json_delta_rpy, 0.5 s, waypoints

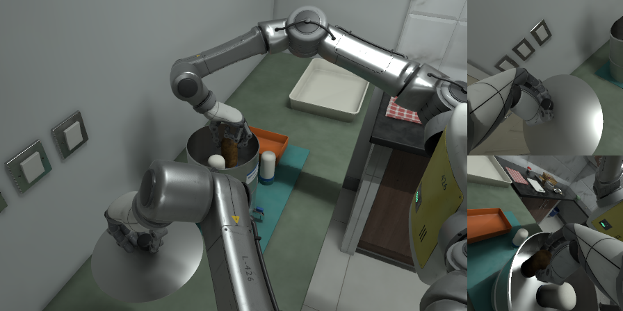R 618 -179 1105, 0 2 -100, -94 -34 -1, 41, tips 14 22 134, 26 79 135, 7 80 135, -11 45 61. L 637 271 1220, 0 0 -100, -96 30 0, 22, tips 15 -30 134, 25 -69 135, 7 -68 136, -11 -63 131. Base. Camera 371 621 1775, 21 -73 -65, -96 -28 1

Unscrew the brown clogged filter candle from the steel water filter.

{"right": {"position": {"x": -0.1, "y": -0.4, "z": 0.8}, "rotation": {"roll": -0.8, "pitch": 0.0, "yaw": 10.0}, "grip": 0.42, "thumb": {"thumb_x": 0.0, "thumb_y": -1.2, "thumb_z": 0.1}, "index": {"index_x": -0.2, "index_y": 1.4, "index_z": 0.1}, "middle": {"middle_x": 0.0, "middle_y": 1.2, "middle_z": 0.2}, "ring": {"ring_x": 0.0, "ring_y": -1.0, "ring_z": 1.0}}, "left": {"position": {"x": 0.0, "y": -0.1, "z": 0.6}, "rotation": {"roll": 0.1, "pitch": 0.0, "yaw": 0.0}, "grip": 0.07, "thumb": {"thumb_x": -1.0, "thumb_y": -18.0, "thumb_z": -5.0}, "index": {"index_x": -1.6, "index_y": 11.7, "index_z": -3.8}, "middle": {"middle_x": -0.2, "middle_y": 7.0, "middle_z": -3.3}, "ring": {"ring_x": 0.0, "ring_y": -0.6, "ring_z": 0.0}}, "base": {"forward": 0.2, "left": -0.2, "turn_left": 0.0}}
